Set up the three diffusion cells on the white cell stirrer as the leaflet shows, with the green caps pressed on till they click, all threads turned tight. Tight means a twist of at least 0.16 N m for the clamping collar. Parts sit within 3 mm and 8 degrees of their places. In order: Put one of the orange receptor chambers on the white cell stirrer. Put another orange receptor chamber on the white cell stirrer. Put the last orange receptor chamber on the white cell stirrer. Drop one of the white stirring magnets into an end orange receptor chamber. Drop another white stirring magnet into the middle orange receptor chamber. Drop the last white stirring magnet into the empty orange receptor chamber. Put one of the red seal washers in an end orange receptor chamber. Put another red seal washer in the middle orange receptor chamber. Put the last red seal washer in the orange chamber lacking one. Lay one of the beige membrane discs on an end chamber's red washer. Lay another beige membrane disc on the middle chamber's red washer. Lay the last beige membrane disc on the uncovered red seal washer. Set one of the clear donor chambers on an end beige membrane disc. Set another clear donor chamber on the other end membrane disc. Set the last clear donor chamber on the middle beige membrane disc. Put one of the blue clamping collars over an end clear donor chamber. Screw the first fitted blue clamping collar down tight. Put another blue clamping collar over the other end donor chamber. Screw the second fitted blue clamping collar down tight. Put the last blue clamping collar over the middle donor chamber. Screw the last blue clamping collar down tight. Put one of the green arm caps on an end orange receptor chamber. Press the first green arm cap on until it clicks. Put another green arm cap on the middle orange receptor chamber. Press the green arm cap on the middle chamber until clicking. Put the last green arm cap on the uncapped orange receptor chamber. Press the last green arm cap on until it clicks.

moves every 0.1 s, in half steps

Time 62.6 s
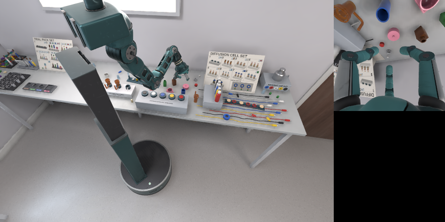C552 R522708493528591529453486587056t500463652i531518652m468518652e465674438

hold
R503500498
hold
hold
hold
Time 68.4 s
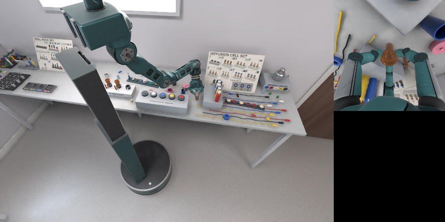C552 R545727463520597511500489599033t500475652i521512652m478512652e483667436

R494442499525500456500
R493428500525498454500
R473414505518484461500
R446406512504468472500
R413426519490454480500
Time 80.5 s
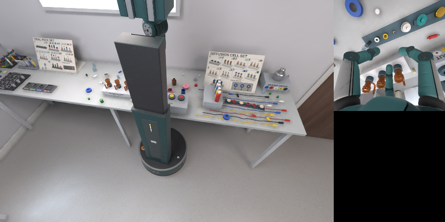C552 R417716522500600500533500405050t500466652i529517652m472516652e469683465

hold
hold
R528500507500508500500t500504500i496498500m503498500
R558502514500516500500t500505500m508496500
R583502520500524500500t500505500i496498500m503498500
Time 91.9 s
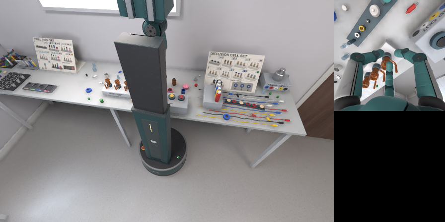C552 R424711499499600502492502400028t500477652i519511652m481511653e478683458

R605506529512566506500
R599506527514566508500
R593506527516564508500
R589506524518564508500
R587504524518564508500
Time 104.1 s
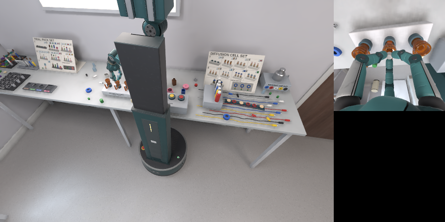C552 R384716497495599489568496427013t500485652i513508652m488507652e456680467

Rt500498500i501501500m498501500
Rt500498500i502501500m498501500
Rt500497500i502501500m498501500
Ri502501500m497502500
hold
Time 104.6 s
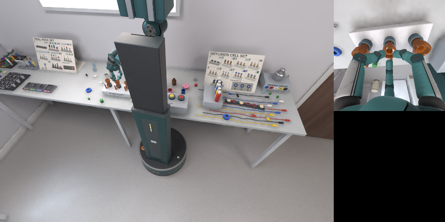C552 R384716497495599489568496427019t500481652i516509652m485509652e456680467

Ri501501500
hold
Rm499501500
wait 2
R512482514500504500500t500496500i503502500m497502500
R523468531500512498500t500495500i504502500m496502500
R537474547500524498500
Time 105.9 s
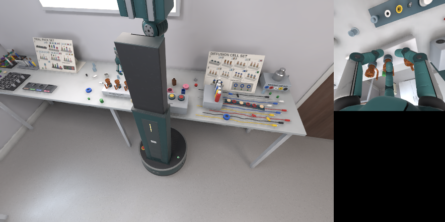C552 R399713516496600492538494408031t500476652i520512652m480512652e459680470

R552512565504540494500
R552512565504540494500
R552512565504540496500
R552512565504538496500
R552514565504538496500
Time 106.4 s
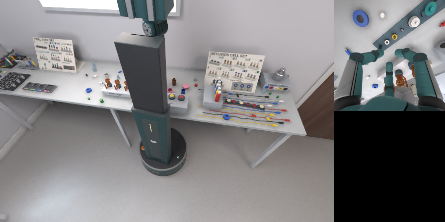C552 R413716533497600495504496400031t500476652i520512652m480512652e460680475

R550520565504538496500
R548540559504538496500
R543560551504536496500
R527574533504524496500
R514574516504514498500
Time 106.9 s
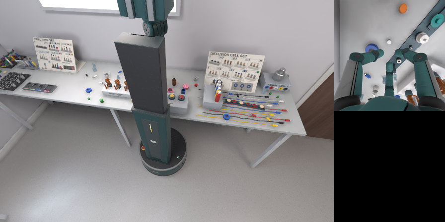C552 R424728547500600498473498404031t500476652i520512652m480512652e460679479

R504564504
R502548500
R500526498
R500510500
hold
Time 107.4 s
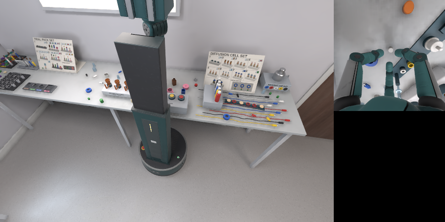C552 R425738547500600499471499404031t500476652i520512652m480512652e461679479

hold
R504516496
R508532494502500500500
R508538494
R502532498
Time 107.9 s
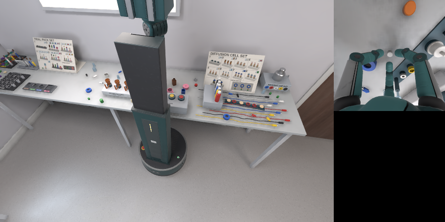C552 R426744547500600500471500404031t500476652i520512652m480512652e461680478

R500520500500500500500
hold
hold
hold
Rt500504500i496497500m504498500
hold
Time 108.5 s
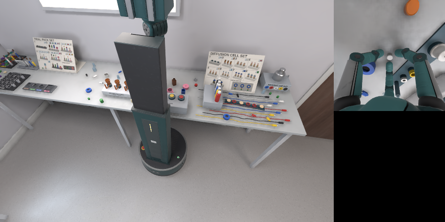C552 R426746547500600500471500404029t500477652i520511653m480511652e461679478

Rt500504500i496497500
Rt500504500i495497500m504498500
Rt500504500i495497500m504498500
Rt500504500i495497500m504498500
Rt500504500i495497499m504498500
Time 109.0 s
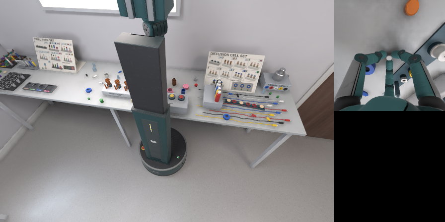C552 R426746547500600500471500404015t500483652i513507653m486508652e461679478

Rt500504500i495497499m504498500
Rt500501500i498499499m502499499
Rt500504498i494496497m506497497
Rt500507496i490494494m510494494
Rt500508496i488493493m511494494
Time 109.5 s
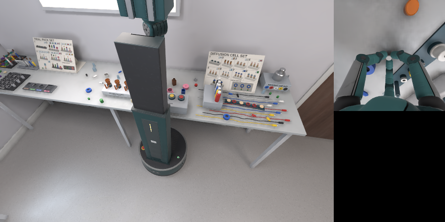C552 R426746547500600500471500404011t500486652i510506653m488507652e461679478

Ri489494493
hold
Ri490494494
hold
hold
R500474500
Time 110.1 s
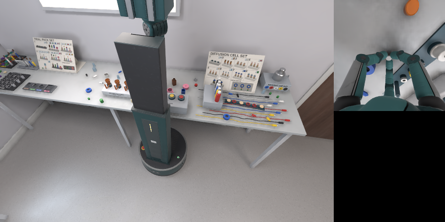C552 R426746547500600500471500404010t500486652i510506652m488507652e461679478

R500446500
R500422500
R498410496
R486402490500502500500
R471406479498504500500
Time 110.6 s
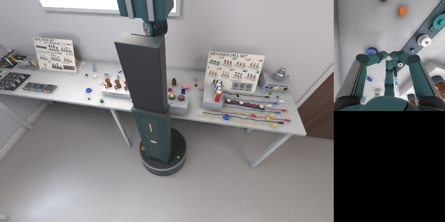C552 R425727546500600501470501405010t500486652i510506652m488507652e461679478

R449424465498502498500
R431442452500498498500
R422460442500494500500
R416468440498492500500
R416474438498492500500
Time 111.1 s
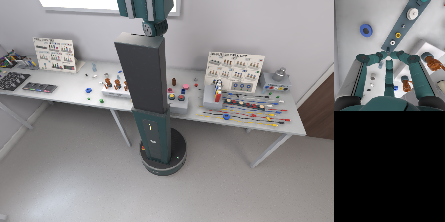C552 R408712533500600501472501404010t500486652i510506652m488507652e452677478

R416476438498492500500
R416476438498492500500
R416474440500494500500
R416474438500496500500
R416476438498496500500
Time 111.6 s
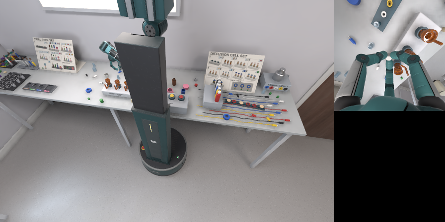C552 R386706517501600501478501402010t500486652i510506652m488507652e438672475

R418476440498496502500
R422478442500496502500
R431488448
R443500456500496500500
R461514471498496500500
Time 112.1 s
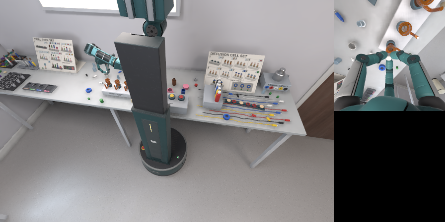C552 R367702503501600501481501402010t500486652i510506652m488507652e424664471

R476524483498496500500
R490520494
hold
R502500500500500502500
Rt500508496i491495495m510493494
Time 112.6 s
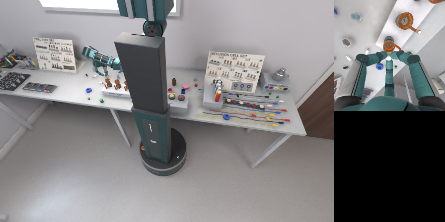C552 R364705501501600500483500401010t500486652i510506652m488507652e423663470

hold
R500502500
R500520502
R502538502500498500500
R504544500
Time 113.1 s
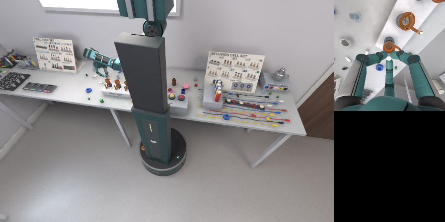C552 R364709501501600500483500401010t500486652i510506652m488507652e424664470

R502540500
R500530500
R500522500
R500512500
hold
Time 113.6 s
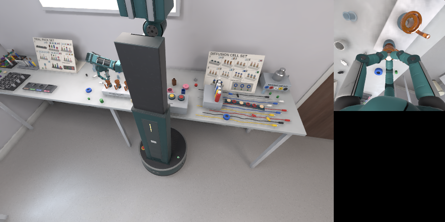C552 R364716501500600500484500401010t500486652i510506652m488507652e425665470

hold
hold
Rt500504498i495497498m505497497
Rt500500501i499500500m501500500
Rt500499500i501500500m499500500
Rt500499500i501501500m499501500
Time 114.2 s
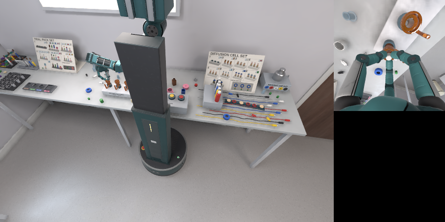C552 R364716501500600500484500401013t500485653i511507653m487508652e425665470

Rt500498499i502501499m498501499
Rt500497499i502501499m498501499
Ri502501500m498501500
Ri504502500
Rt500499501
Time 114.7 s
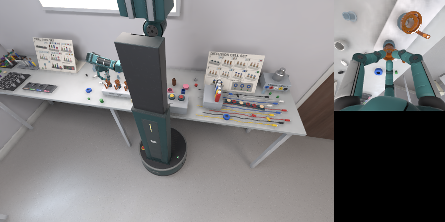C552 R364716501500600500484500401019t500482652i514508652m484509652e425665470

hold
hold
R492482500498508508500t500494500i506503500m494503500
R484468500496518518500t500489500i510506501m489506501
R478470499493530528500t500490500
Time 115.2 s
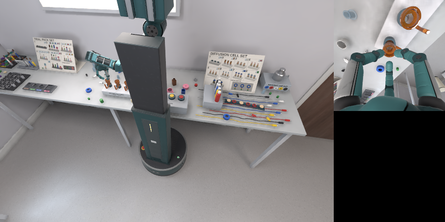C552 R362713501494600499478497402032t500475653i521512652m479512652e425665470

R474482501491538534500
R470490505491544538500
R468492509489548542500
R470490511487550542500
R472488515485552542500
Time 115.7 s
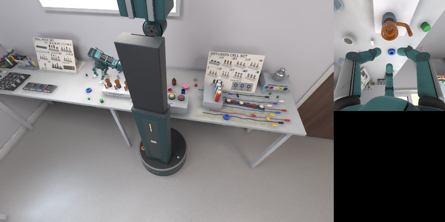C552 R353710502460592499447476419044t500470653i526515653m474515653e429667472

R477484519485554540500
R481482522485554538500
R487482524483554536500
R491482528483554536500
R497480530481556535500
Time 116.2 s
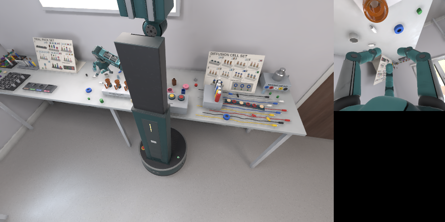C552 R348705509435575513429446456044t500470653i526515653m473515653e434670473

R501480530481556533500
R507482532479556531500
R513484532479556529500
R517484530477558527500
R523488531475558527500
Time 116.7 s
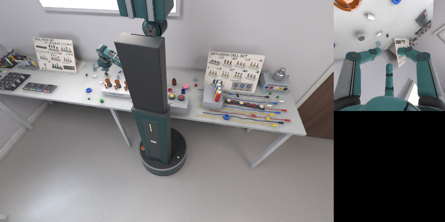C552 R350700517429560537437423503044t500470653i526515653m473515653e438673474

R529492529475558525500
R533492527475558525500
R537494525473558523500
R539498521471558521500
R542502515469556519500
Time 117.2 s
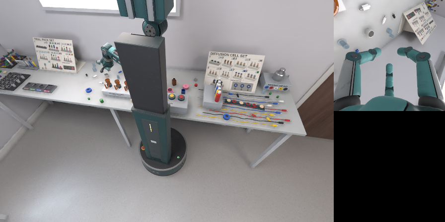C552 R359698525441557558468418548044t500470653i526515653m473515653e443675474

R546506511469556519500
R550508507468558517500
R550508501468558515500
R550512495466556513500
R550514489464556513500
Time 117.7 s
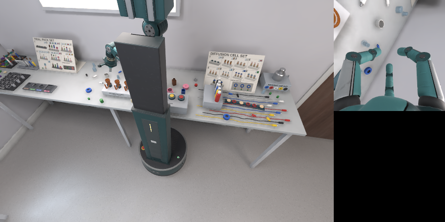C552 R372700526464567564512435575044t500470653i526515653m473515653e448677473

R551514481462556513500
R549514475462554511500
R549512469462554509500
R549512465460554507500
R545510457458552505500
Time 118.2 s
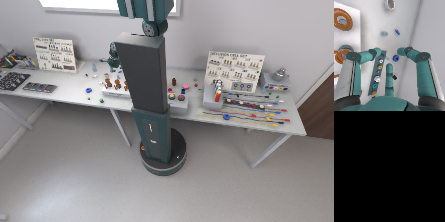C552 R386704519485585550555465576044t500470653i526515653m473515653e454679472

R541508451456552503500
R539504447456550503500
R536502445456548501500
R531500447458542501500
R525496451464536499500
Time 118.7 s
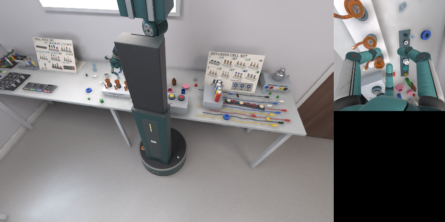C552 R396706504498598517584492554044t500469653i526515653m473515653e459680471

R519494459470528499500
R515494468476522497500
R508496482486514500500
hold
R500500500500500500500
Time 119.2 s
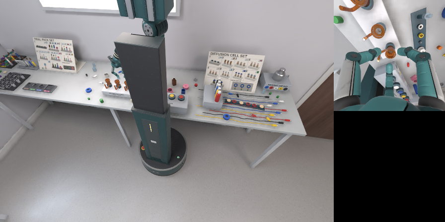C552 R399705497500600500592500539044t500469653i526515653m473515653e461681470

hold
hold
B496500506
B488500516
B479499529
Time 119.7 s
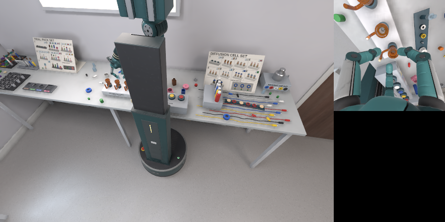C552 R397705493500600500591500542044t500470653i526515653m473515653e460681468

R496498492 B470499540
B462498550
B456498558
R499500496 B450497567
B445496573
